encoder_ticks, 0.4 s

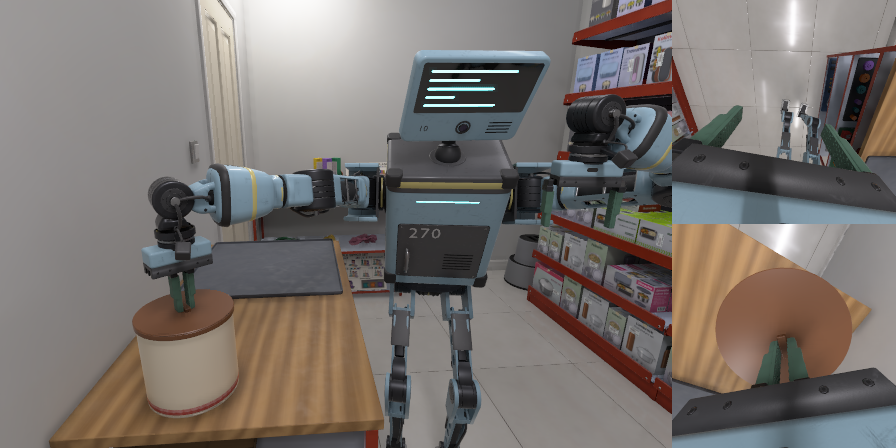R joints 128 9 96 41 76 93 79, 602 -550 188, 0 -1 -100, 78 -62 0, 11. L joints 132 46 -69 111 113 -115 72, 415 219 323, 0 0 -100, 0 -100 0, 110. Torso joints 402. Base. Camera 1197 -165 516, -96 -14 -26, -14 99 -1
3509,2151,3145,2515,2914,3105,2943,11,3555,2569,1264,3308,3337,739,2872,110,402,0,0,2048

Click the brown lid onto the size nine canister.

3515,2151,3142,2512,2912,3112,2944,27,3555,2569,1264,3308,3337,739,2872,110,402,0,0,2048
